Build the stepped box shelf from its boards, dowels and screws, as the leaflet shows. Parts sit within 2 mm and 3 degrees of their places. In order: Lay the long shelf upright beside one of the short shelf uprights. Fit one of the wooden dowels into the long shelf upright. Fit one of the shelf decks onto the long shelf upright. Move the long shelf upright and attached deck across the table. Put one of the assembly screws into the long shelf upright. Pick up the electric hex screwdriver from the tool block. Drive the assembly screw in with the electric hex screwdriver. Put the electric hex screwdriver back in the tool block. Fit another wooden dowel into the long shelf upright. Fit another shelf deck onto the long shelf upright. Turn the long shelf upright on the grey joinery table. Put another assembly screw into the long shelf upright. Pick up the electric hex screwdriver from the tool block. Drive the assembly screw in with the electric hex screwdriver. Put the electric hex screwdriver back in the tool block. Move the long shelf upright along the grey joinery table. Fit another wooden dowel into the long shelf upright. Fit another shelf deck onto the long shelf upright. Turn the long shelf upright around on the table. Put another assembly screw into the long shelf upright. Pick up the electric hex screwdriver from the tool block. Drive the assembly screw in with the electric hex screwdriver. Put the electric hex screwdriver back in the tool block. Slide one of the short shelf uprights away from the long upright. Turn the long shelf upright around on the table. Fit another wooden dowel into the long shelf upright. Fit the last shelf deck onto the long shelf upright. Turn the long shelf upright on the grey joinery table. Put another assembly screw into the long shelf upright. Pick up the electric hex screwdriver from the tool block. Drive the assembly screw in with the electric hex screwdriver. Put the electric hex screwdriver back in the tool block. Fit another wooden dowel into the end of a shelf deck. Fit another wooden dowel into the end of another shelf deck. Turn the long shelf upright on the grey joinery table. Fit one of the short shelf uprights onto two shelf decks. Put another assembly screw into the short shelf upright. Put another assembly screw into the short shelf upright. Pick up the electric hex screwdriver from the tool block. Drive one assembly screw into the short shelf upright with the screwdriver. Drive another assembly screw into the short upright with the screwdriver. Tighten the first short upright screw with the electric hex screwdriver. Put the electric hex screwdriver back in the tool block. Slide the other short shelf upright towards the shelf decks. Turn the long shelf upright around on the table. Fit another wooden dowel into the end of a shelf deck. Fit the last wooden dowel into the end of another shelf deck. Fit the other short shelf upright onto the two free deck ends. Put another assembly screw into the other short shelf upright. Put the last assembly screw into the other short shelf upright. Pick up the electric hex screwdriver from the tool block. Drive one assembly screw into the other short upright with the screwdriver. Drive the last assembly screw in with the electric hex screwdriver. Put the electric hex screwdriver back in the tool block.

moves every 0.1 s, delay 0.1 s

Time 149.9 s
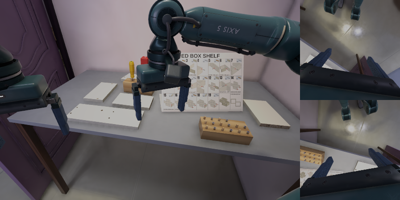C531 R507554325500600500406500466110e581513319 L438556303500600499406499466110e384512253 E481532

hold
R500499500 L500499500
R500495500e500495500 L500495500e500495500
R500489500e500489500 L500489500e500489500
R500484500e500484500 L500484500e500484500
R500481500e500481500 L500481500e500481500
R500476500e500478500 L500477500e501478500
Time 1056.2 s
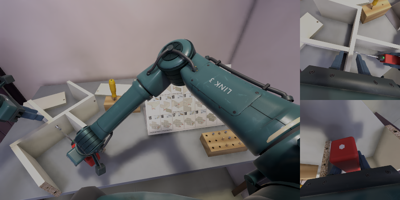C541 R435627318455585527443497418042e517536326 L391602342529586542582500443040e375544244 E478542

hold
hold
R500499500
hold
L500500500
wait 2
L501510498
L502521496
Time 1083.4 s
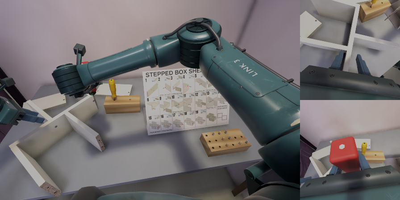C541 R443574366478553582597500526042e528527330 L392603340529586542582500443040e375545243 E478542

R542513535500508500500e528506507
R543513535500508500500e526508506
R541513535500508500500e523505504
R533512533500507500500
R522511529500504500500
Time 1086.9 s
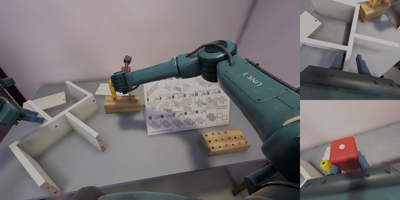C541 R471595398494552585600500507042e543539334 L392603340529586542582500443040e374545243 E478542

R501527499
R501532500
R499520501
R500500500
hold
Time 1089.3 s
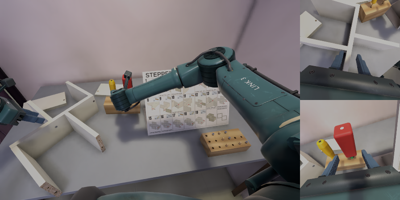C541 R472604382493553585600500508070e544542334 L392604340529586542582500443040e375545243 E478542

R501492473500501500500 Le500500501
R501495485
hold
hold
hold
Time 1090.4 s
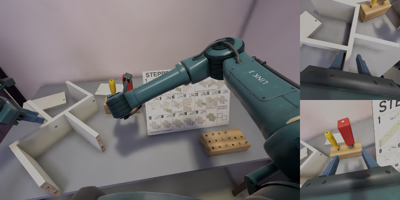C541 R473599367492557581600504508070e548537334 L392603340529586542582500443040e375545243 E478542

R504512467482496508500
R503513477487497506500
R501509488493499503500
hold
hold
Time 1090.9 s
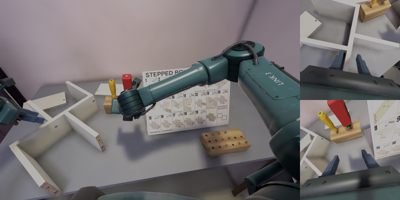C541 R475603351478576561598519510070e558540334 L392603340529586542582500443040e374545243 E478542

hold
B500500499
B500500490
B501500474
R501500500 B502500456
B503500444
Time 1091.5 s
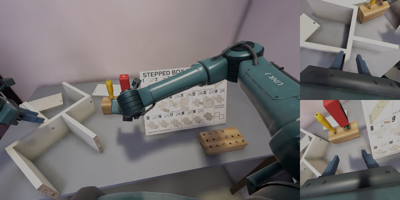C541 R475603351479577561598519510070e558540334 L392603340529586542582500443040e375545243 E478542

B503499438
B503499440
B502500449
B501500463
B500500481
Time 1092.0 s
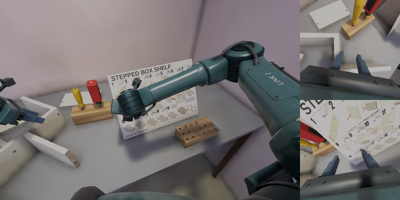C541 R475603351478577561598520510070e560540333 L392603340529586542582500443040e375545245 E478542

hold
hold
hold
hold
L514501502500502493510
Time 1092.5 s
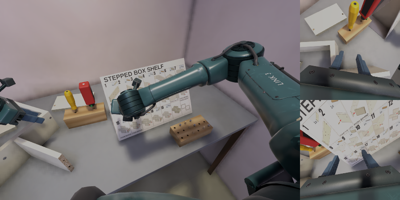C541 R475603351478577561598519510070e558540334 L392603340529586542582500443040e375545243 E478542

L528503505501505486500
L540505507501508480500
L548505508502510476500
L552506509502510473500
L552507509502510473500
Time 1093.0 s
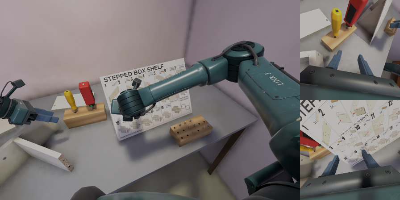C541 R475603351478577561598519510070e558540334 L408605343556573538572479434050e378553247 E478542

L551509508502510473500
L548509507502509475500
L538508506502507480500
L526505504502505485500
L514503502501503492500
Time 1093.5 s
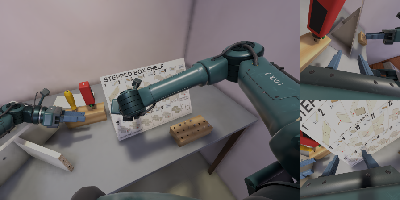C541 R475603351478577561598519510070e558540334 L434609347588538528544454423050e392569259 E478542

hold
hold
hold
hold
hold
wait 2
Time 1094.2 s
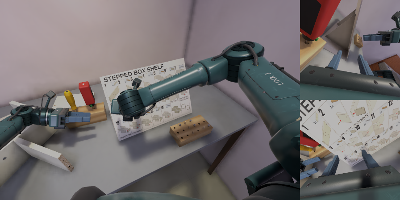C541 R475603351478577561598519510070e558540334 L437610348591531526539452421050e396572262 E478542

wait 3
L513504503
L526509507
L537512510
L539513511
L534512509
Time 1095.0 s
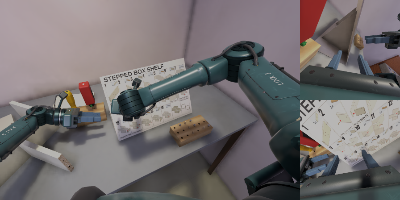C541 R475603351478577561598519510070e558540334 L449613351591531526538452421050e400574264 E478542

L526509507
L522507506
L519507505
L511505503
hold
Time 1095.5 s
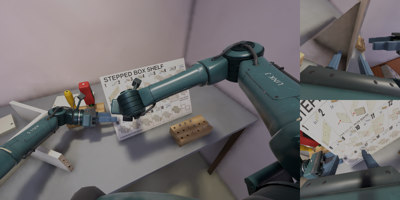C541 R475603351478577561598519510070e558540334 L462618354591531526539452421050e409577269 E478542

hold
L500500500500500499460
L500500500500500499460
L500500500500500500460
L500499500500500500463
hold
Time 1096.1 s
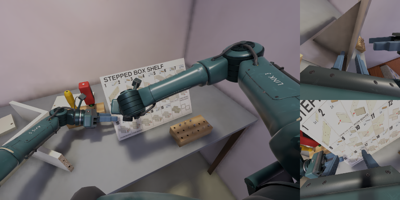C541 R475603351478577561598519510070e558540334 L462618354592531526538452421028e410577269 E478542

L500500500
hold
hold
hold
hold
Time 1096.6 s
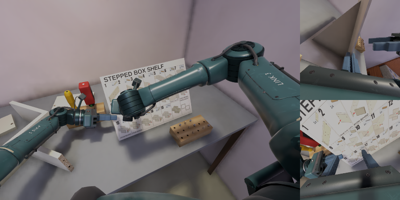C541 R475603351478577561598519510070e558540334 L463618354592530525538451421002e410577270 E478542

hold
L506499504501496501500
L513498508501492501500
L517498511501490501500
L516498511500491501500
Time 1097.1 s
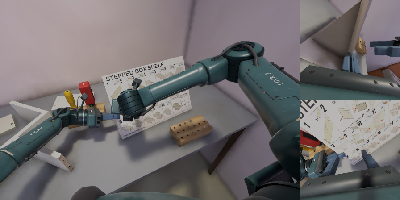C541 R475603351478577561598519510070e558540334 L466618357589531532544452424002e409578268 E478542

L514501509500492500500e500500499
L511503507500493500500e500501500
L506501504
hold
hold
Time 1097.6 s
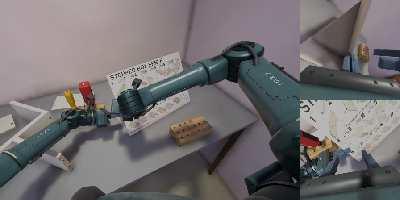C541 R475603351478577561598519510070e558540334 L472618360586530542552451430002e409579267 E478542

L500501500501500501540
L500501500501500501540
L500500501500500501540
L500500500500500501536
L500500500
hold
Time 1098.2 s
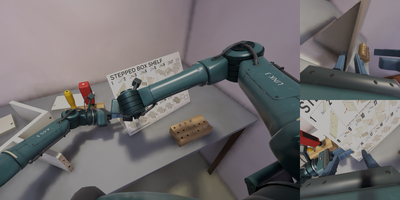C541 R475603351478577561598519510070e558540334 L472618360585531542552452430032e409579267 E478542

hold
hold
hold
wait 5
L494498497
L484494492
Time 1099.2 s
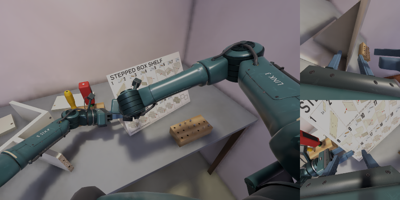C541 R475603351478577561598519510070e558540334 L472618360585531542552452430050e409579267 E478542

L472490487
L464487483
L464487482
L471489486
L482493491
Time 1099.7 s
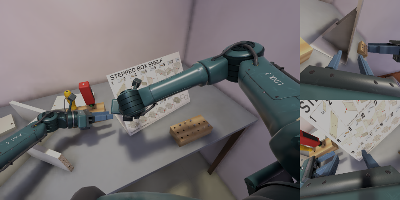C541 R475603351478577561598519510070e558540334 L457613353585532542553452430050e396576259 E478542

hold
hold
hold
L500500500
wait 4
L490490500500497498500
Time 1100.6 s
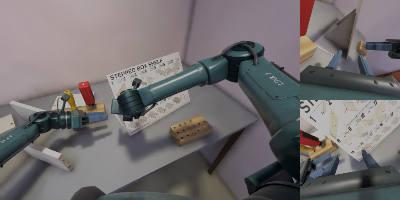C541 R475603351478577561598519510070e558540334 L453611351585531542552452430050e393575256 E478542

L479480500501494496500
L467473499501490494500
L459470499502488492500
L454472500502487491500
L453478500502487491500
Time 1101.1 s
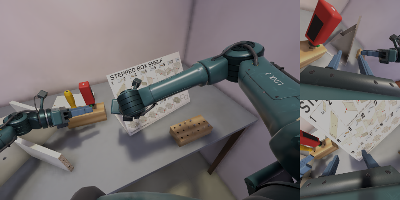C541 R475603351478577561598519510070e558540334 L437599351580522556558448437050e386573248 E478542

L461486499502489492500
L471493499502491494500
L484497500
hold
hold
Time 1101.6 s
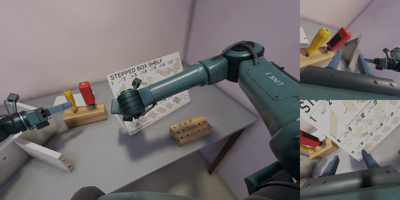C541 R475603351478577561598519510070e558540334 L422593350572513568562443445050e382574239 E478542

hold
B498501505
B492504517
B483509534
B474512550
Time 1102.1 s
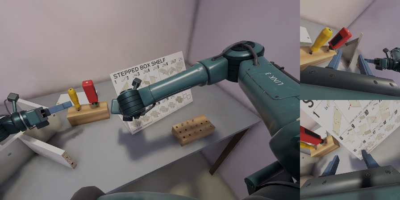C541 R475603351478577560598520510070e560540333 L422593350572513568562443445050e383574241 E478542

B468514560
B466515565
B468515564
B472513557
B478511544
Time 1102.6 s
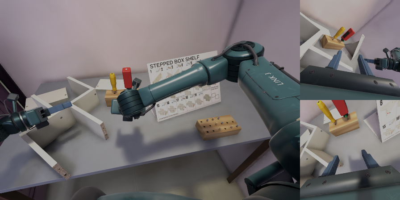C541 R475603351479577561598519510070e561540335 L422593350572512568562443445050e383574243 E478542

B486507528
B494502511
hold
hold
hold
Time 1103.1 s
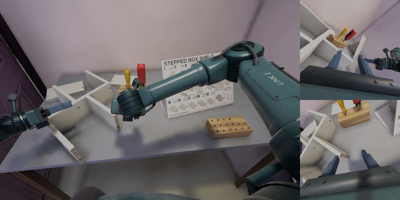C541 R475603351479577561598519510070e558540334 L422593350572512568561443445050e382574239 E478542

hold
hold
hold
R515502500500505499460
R532505499500510498460
R547507499500514497460
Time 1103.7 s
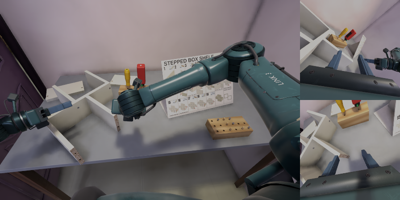C541 R476603351479577561598519509069e559540334 L422593350572512568561443445050e382574239 E478542

R556507500500517496467e528501495
R560507500500519496500e530500493
R561507499500519496500e531502491
R562507498500519496500e534502489
R561506499500519496500e534502487
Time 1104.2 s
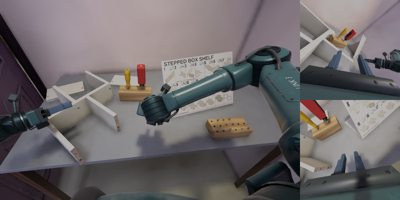C541 R507607351504577564596513477023e575542331 L422594350572512568562443445050e383574239 E478542

R560505499500519496500e533499486
R560507499500518496500
R560506499500518496500
R560506498500519496500
R560507498500519496500e530499478
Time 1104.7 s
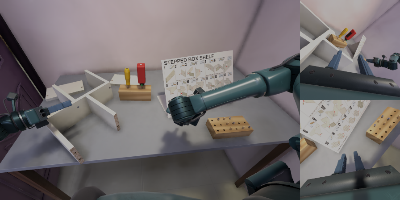C541 R540609351531576558584507446023e594541322 L422592350572513568562443445050e382574239 E478542

R560507499500518496500e528496477
R559508498500518496500
R558509498500518496500
R558509498500518496500
R555509498500517497500
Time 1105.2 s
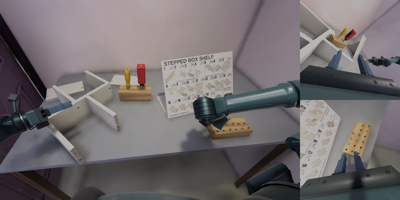C541 R569614350551573545563503423023e609542309 L422593350572513568561443445050e382574239 E478542

R545508498500514497500
R532506498500510498500
R516503499500505499500
R505501500
hold
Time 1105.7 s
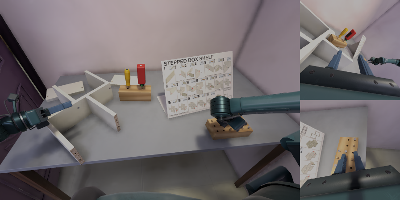C541 R593618350564571530542500409023e615542301 L422593350572513568561443445050e382574239 E478542

hold
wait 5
R500509501
R500518501
R500519501500499500500
R500516501
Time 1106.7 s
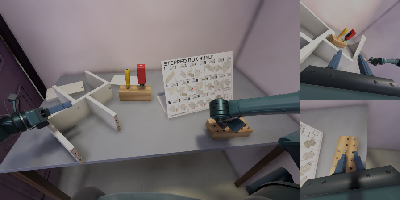C541 R593622350564571529542500409023e614543303 L422593350572513568562443445050e382574239 E478542

R500513500
R500512500
R500507500
hold
hold
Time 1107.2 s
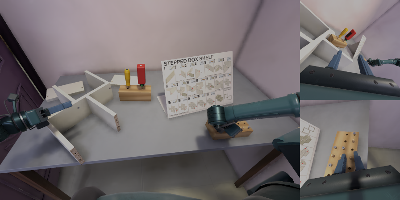C541 R593629350564571530542500409023e612545305 L422593350572513568562443445050e382574239 E478542

R500500500500500500477
hold
hold
hold
hold
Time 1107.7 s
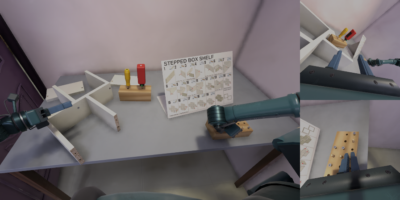C541 R593629350564571530542500409006e612545305 L422593350572513568562443445050e382574239 E478542

hold
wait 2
R500492500
R500484500
R500480500
R500480500
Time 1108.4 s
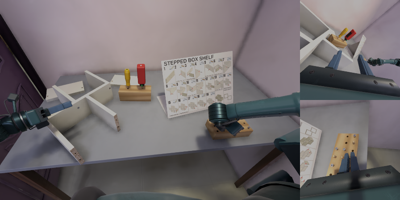C541 R593626350564571530543500409006e613544304 L422593350572513568561443445050e382574239 E478542

R500481500
R500482500
R500489500
hold
hold
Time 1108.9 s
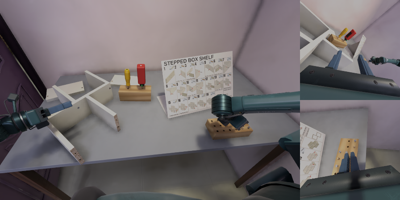C541 R593616350564571530542500409006e616542300 L422593350572512568561443445050e382574239 E478542

hold
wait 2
R494497498496493498500 L504496495493504499490
R487493495491484496500 L507491489485508497500
R480490493488477494500e500496502 L509489484478511497500
R477489492486473492500 L510490480473512498500
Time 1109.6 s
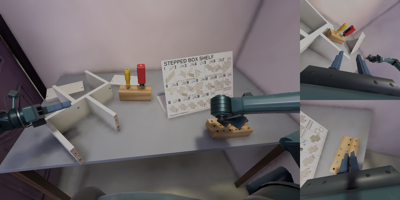C541 R590614349562571534556491418006e616542300 L424591347578520560556434450040e381570240 E478542

R475489492485471491500 L507492480470510501500
R474490492484471491500 L504495480469508504500
R473491492485471490500 L501498481469505507500
R472492492486471490500 L499501482470501509500
R471492492487471490500 L497503484471498512500
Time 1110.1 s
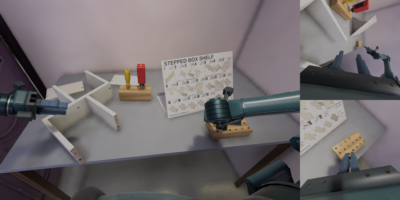C541 R576609344553571546585460464006e615540302 L426588336582550529555418485040e377554245 E478542

R470492493487471489500e489496515 L495505485471495514500
R470494494487471488500e486494518 L494508486473492516500
R469495494488470488500e485496517 L493510487475490517500
R468496493489470488500e484496518 L493510489477488518500
R468497493489470488500e481495520 L493511490479486520500
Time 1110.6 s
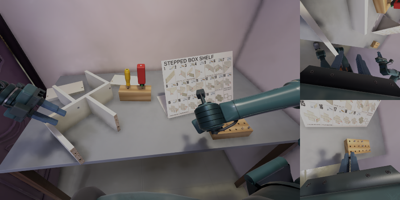C541 R559605340541573555577440523006e608539310 L423592329561579506574440532040e378540251 E478542

R467498493490470487500e478494520 L493513492482484521500e505488506
R466498493491470487500e475494520 L492513493484482521500e509482512
R465499494492470487500e474494520 L493514494486481521500
R465501494492470487500e471494519 L494512496489481521500
R464501493493470487500e467491519 L496511497492484518500
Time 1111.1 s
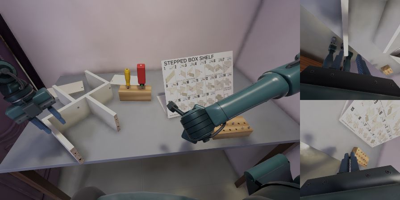C541 R543604337528574561539433563006e595535321 L419598325530595494573481566040e383530258 E478542

R463502493494470487500e467491518 L497507498495488513500
R463504493494470486500 L498504499498494507500
R463505493495469486500 L500502499500498502500
R462505493497469486500
R462507493497469486500
